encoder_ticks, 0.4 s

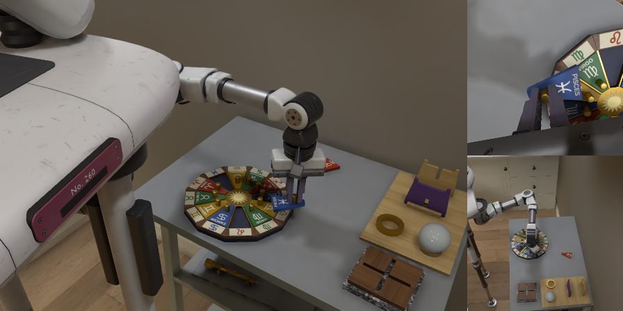R joints -9 97 81 118 80 94 48, 508 -331 963, 0 -1 -100, -38 92 -1, 11. Torso joints 623. Base. Camera -270 -455 1609, 78 27 -57, 34 -94 1
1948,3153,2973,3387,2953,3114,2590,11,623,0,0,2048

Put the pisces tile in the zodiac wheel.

1754,3109,2938,3481,2957,3158,3059,0,623,0,0,2048
